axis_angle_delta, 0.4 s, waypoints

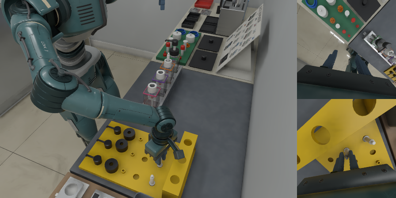R 500 -278 54, 0 0 -100, -35 -94 0, 16. L 239 419 316, 1 1 -100, 47 -89 0, 56. Base. Camera 629 -689 740, -28 68 -68, 92 39 0

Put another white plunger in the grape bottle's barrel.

right position: 0.0 0.0 0.3; rotation: -0.15 -0.99 -0.03 0.1; gripper: 0.9
left position: 0.0 0.0 0.0
